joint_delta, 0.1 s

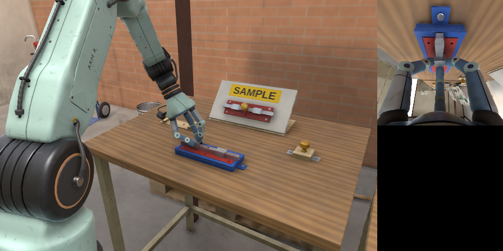R joints -13 27 102 -37 59 73, 448 -17 51, -6 -52 -85, 82 -51 25, 14, tips 0 -20 146, 15 9 146, -7 4 141. Torso joints 238. Base. Camera -238 -373 456, 79 44 -42, 47 -88 -5

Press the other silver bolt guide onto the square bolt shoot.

R501504502497494505486t500509496i493490495m500500500
